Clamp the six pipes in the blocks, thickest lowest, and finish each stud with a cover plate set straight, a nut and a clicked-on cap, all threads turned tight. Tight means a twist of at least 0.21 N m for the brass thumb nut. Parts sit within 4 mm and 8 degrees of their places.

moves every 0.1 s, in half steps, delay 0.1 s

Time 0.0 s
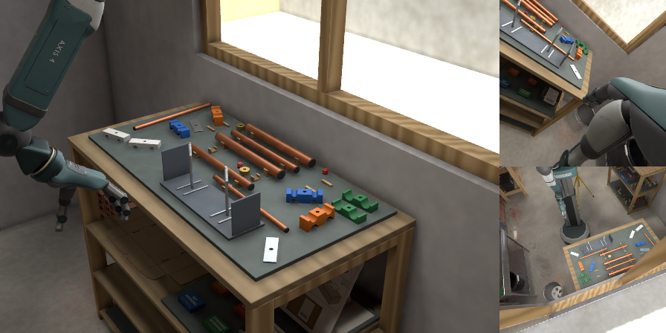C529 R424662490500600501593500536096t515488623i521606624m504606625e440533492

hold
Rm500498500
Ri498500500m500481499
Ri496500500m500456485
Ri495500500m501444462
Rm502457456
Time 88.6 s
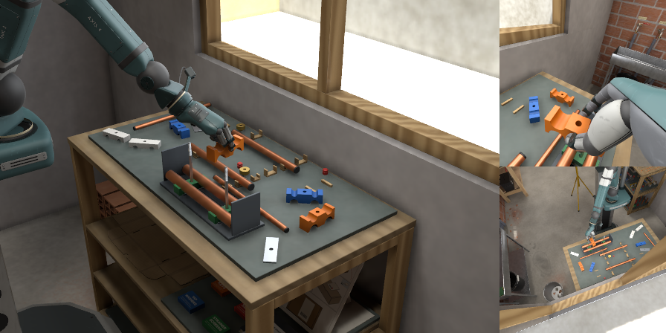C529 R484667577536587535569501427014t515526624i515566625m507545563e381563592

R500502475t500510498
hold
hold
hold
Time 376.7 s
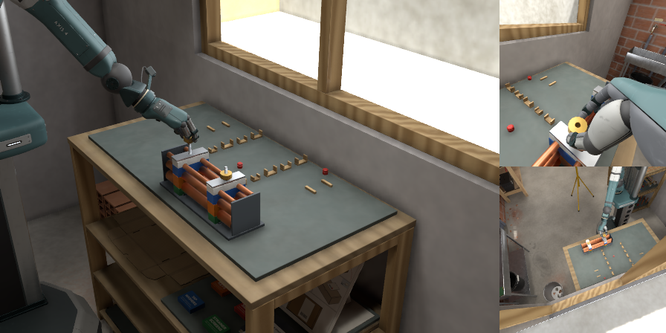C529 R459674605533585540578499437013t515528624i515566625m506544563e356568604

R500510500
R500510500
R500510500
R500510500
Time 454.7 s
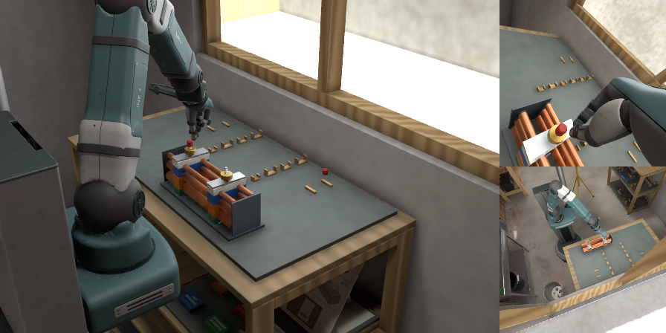C529 R466670604486599507544500590000t515537624i516553626m506544571e448563507

R598534528498496483500i499511500
R599538529498494483500
R600538527498494483500
R600538527496494484500
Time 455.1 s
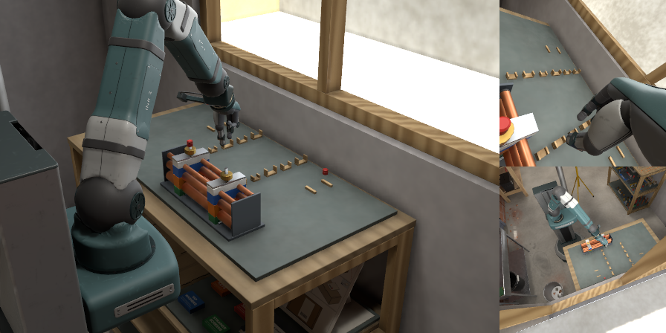C529 R486677610497600505541497591014t515527624i515567626m506544574e455568515

R599538529496494484500
R599538529496492484500
R598538528495492482500
R598538528496492484500
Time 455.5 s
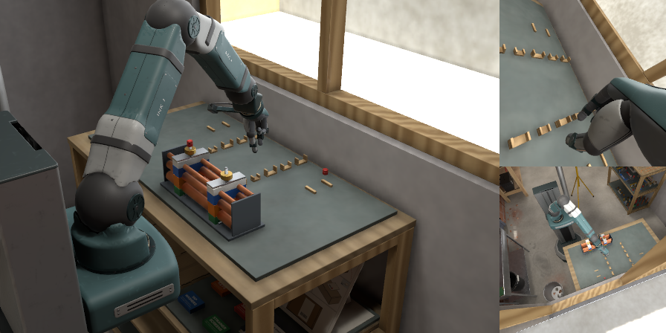C529 R507685616508600501536496593014t515526624i515567626m506544574e464578524

R596538528494492485500
R596538528493490483500
R596538528495490482500
R597538530495490482500
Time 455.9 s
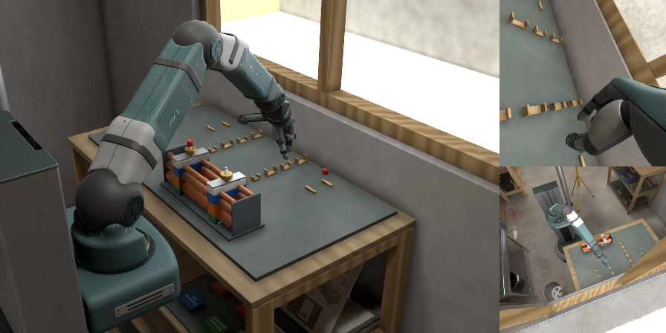C529 R528693622519598497529497596014t515526624i515567626m506544574e474591531

R596538528493490483500
R594538528493490483500
R576532524495490487500
R556522516497494490500
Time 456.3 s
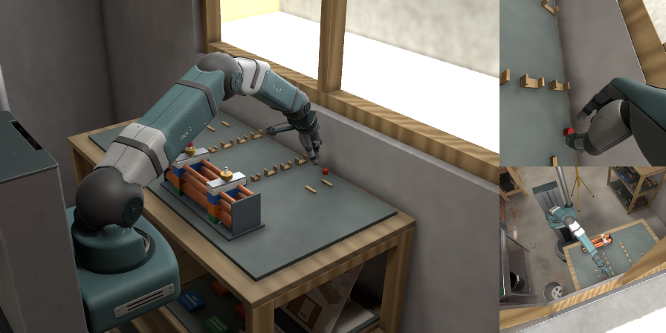C529 R548701628530595494521500598014t515526624i515567626m506544574e484608537

R530510509499496494500
hold
hold
hold
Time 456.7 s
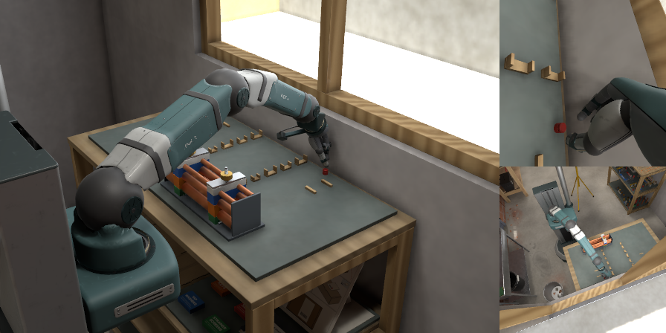C529 R553703629534594493519500598014t515526624i515567626m506544574e487617538

R500518500t500498500i500502500
R500534500
R500540500
R500534500
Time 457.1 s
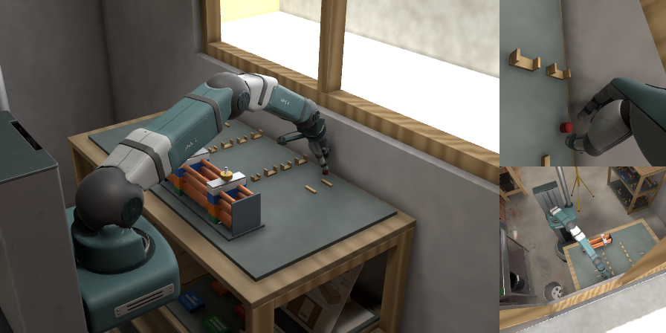C529 R553708629534594493519500598016t515525624i515569626m506544574e487619539

R500520500
hold
hold
Rt500506500i500493500
hold
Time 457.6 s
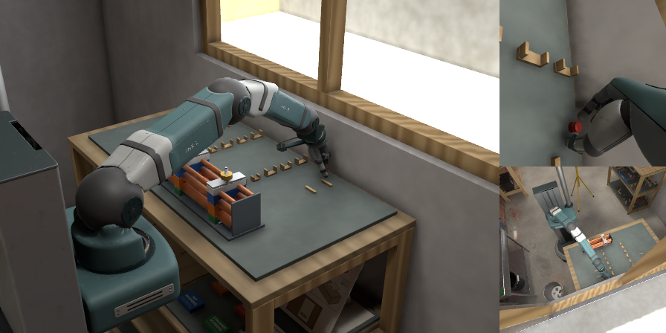C529 R553712629534594494519500598017t515524624i515569626m506544574e488622539

Ri500493500
Rt500505500i500497499
Rt500504500
Rt500505500
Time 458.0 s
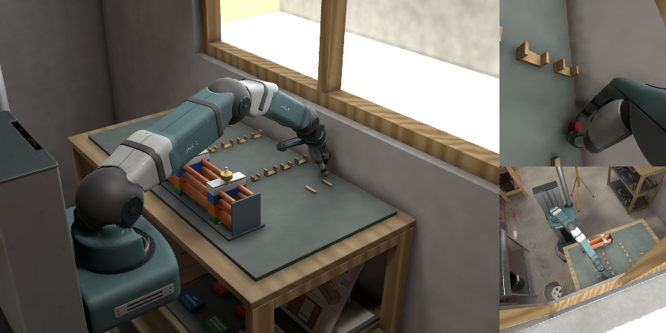C529 R553711629534594494519500598009t515530624i515564626m506544574e488622539

Rt500505500
Rt501505500i500501500
Rt501501499i500500501
Rt501505498i501495499m500500499
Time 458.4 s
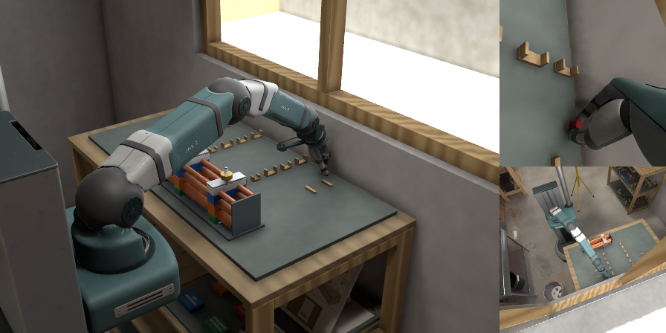C529 R553711629534594494519500598004t514534625i515563625m506544574e488622539

Rt501507497i501490497m500500497
Rt501508498i502490497
R500498500t500508498i501491497m500500497
R500486500t500509498m500500497
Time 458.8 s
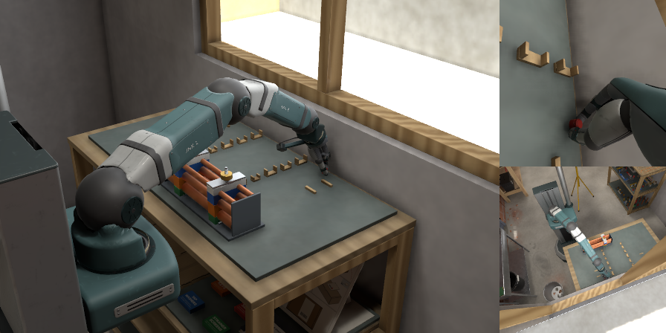C529 R553712629534594494519500598002t515535624i516561625m506544572e488622539

R496470497m500500497
R479454482t501509497m500500497
R458444463500498500500i501491497m500500497
R438442447498496501500m500500497
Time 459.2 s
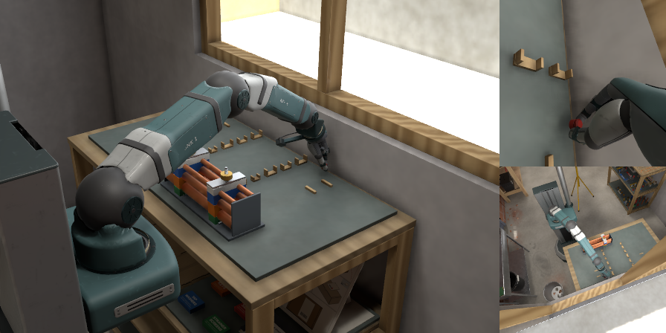C529 R552706628534594494519500598001t515536624i516560625m507544568e486616538

R429446438498496501500m500500497
R424448434498496501500
R423448432498496501500m500500497
R423448432498496501500
